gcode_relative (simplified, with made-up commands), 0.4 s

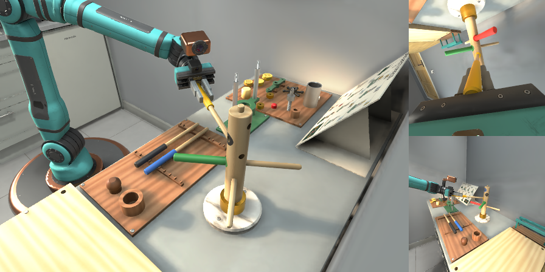R 702 284 221, 90 -39 -21, 40 92 0, 18. Camera 1182 -145 580, -60 52 -61, 67 74 -2

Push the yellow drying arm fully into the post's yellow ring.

G91 G1 X47.1 Y-20.8 Z-1.0 A0.0 B0.0 C0.1 S0.4
